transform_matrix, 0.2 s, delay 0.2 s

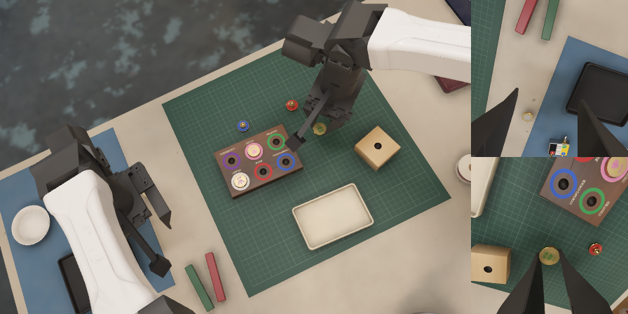R 399 -72 78, 4 2 -100, 87 48 5, 24. L 398 293 108, -5 -1 -100, 1 100 -1, 75. Camera 175 161 853, 32 -9 -94, -55 -83 -11
right matrix: -0.484 0.874 0.039 0.399 0.875 0.484 0.024 -0.072 0.002 0.046 -0.999 0.078; gripper: 0.024
left matrix: -0.998 0.011 -0.055 0.398 0.011 1.000 -0.009 0.293 0.055 -0.010 -0.998 0.108; gripper: 0.075

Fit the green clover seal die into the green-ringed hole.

right matrix: -0.347 0.938 0.021 0.441 0.938 0.347 0.019 -0.011 0.011 0.027 -1.000 0.059; gripper: 0.020
